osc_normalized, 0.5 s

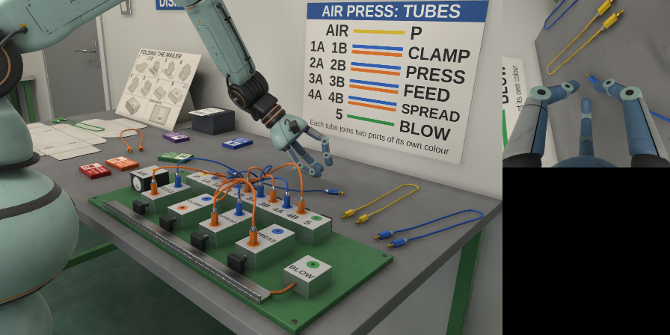R 526 -374 56, 20 -69 -69, -21 66 -72, 26, tips 0 -21 147, 18 11 146, -18 11 146. Base. Camera -382 -778 406, 78 52 -34, 55 -83 0

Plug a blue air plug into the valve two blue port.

[-0.006, 0.002, -0.091, 0.000, 0.000, 0.000, 0.63, 0.000, 0.000, 0.000, 0.000, 0.000, 0.000, 0.000, 0.000, 0.000, 0.000, 0.000, 0.000]
